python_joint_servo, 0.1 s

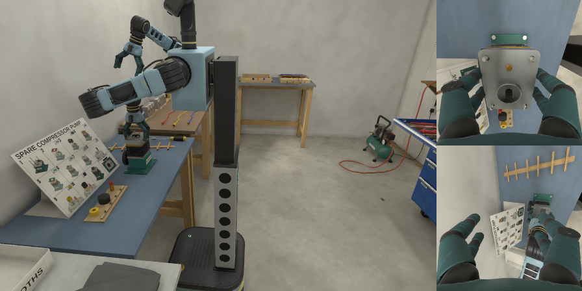R joints 101 53 -67 128 96 -100 -105, 403 -144 475, 38 11 -92, -93 1 -38, 93, tips 18 -55 131, 19 55 131, -19 55 131, -19 -55 131. L joints 72 16 -95 107 -110 86 -87, 343 -18 171, 0 0 -100, -100 0 0, 77, tips 19 46 132, 19 -47 132, -19 -47 132, -19 46 132. Torso joints 825. Base. Camera -204 1111 667, 11 -90 -42, -99 -12 0
right.servo_j([1.771, 0.932, -1.162, 2.237, 1.671, -1.738, -1.831])
right.gripper.move(0.093)
right.move_thumb(0.018, -0.055, 0.131)
right.move_index(0.019, 0.055, 0.131)
right.move_middle(-0.019, 0.055, 0.131)
right.move_ring(-0.019, -0.055, 0.131)
left.servo_j([1.250, 0.286, -1.660, 1.871, -1.924, 1.496, -1.525])
left.gripper.move(0.077)
left.move_thumb(0.019, 0.046, 0.132)
left.move_index(0.019, -0.047, 0.132)
left.move_middle(-0.019, -0.047, 0.132)
left.move_ring(-0.019, 0.046, 0.132)
torso.move(0.825)
base.move(0.000, 0.000, 0.000)

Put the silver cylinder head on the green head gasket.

right.servo_j([1.771, 0.931, -1.161, 2.236, 1.672, -1.738, -1.831])
right.gripper.move(0.094)
left.servo_j([1.248, 0.285, -1.663, 1.870, -1.927, 1.494, -1.524])
left.gripper.move(0.107)
left.move_thumb(0.019, 0.063, 0.132)
left.move_index(0.019, -0.062, 0.132)
left.move_middle(-0.019, -0.062, 0.133)
left.move_ring(-0.019, 0.060, 0.132)
